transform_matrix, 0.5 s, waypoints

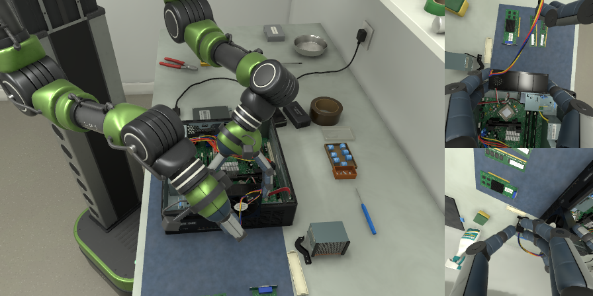R 647 -141 1028, 29 31 -91, -93 31 -19, 8, tips 0 -13 145, 12 11 146, -12 13 146. L 586 -44 996, 30 -30 -91, -71 -71 0, 81, tips 0 49 145, 12 -50 147, -12 -50 147. Camera 854 -420 1578, -46 54 -70, 76 65 0
right matrix: -0.224 -0.931 0.288 0.647 -0.900 0.311 0.306 -0.141 -0.375 -0.190 -0.907 1.028; gripper: 0.008; thumb: 0.000 -0.013 0.145; index: 0.012 0.011 0.146; middle: -0.012 0.013 0.146
left matrix: 0.640 -0.707 0.300 0.586 -0.642 -0.707 -0.298 -0.044 0.423 -0.002 -0.906 0.996; gripper: 0.081; thumb: 0.000 0.049 0.145; index: 0.012 -0.050 0.147; middle: -0.012 -0.050 0.147

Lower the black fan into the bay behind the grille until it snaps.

right matrix: -0.217 -0.934 0.285 0.629 -0.901 0.304 0.310 -0.068 -0.376 -0.190 -0.907 1.003; gripper: 0.006; thumb: 0.000 -0.012 0.144; middle: -0.012 0.010 0.145
left matrix: 0.646 -0.701 0.302 0.567 -0.636 -0.713 -0.295 0.028 0.422 -0.002 -0.906 0.971; gripper: 0.067; thumb: 0.000 0.016 0.140; index: 0.012 -0.022 0.144; middle: -0.012 -0.022 0.144
